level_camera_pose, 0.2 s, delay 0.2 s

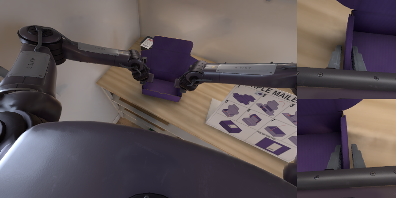R 216 584 401, 13 86 48, 97 0 -25, 20. L -14 585 459, 13 87 48, 97 -1 -24, 20. Base. Camera 630, 0 88 47, 100 0 0
R554646350513586548597500475020 L497646365513587548597499476020 B500500500

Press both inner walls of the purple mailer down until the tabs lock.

R554649351512590542597499475020 L497649365511590542597500475020
